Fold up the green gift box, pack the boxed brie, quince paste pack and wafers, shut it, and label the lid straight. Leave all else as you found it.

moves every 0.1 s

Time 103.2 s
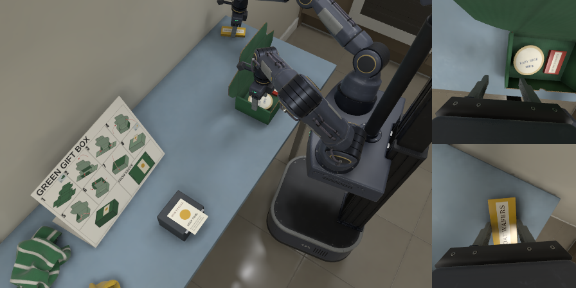C558 R520819610486599501509500600053e591735569 L541789481500600500554500584067e556695412

R501486499
R501472499
R501460498
R503457497
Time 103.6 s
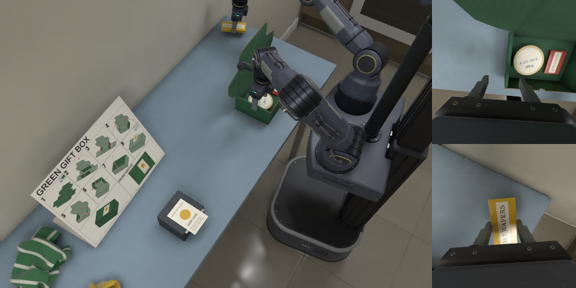C558 R520809610486599501509500600053e592730568 L542789481500600500554500584067e556695412

R510458491500501500500
R518462484500502500500
R528473475500504500500
R535486470500505500500
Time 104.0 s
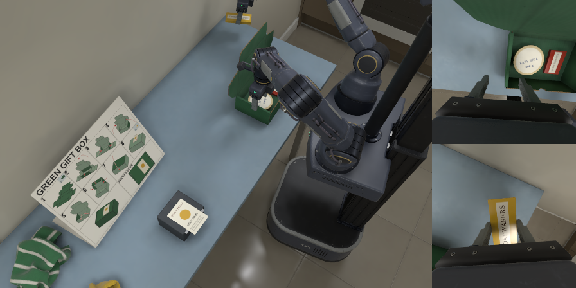C558 R527795604486599502512500599053e601715564 L542789481500600500554500584067e556695412

R538494467500505500500
R536497469500504499500
R530498473500503499500
R522499480500503500500
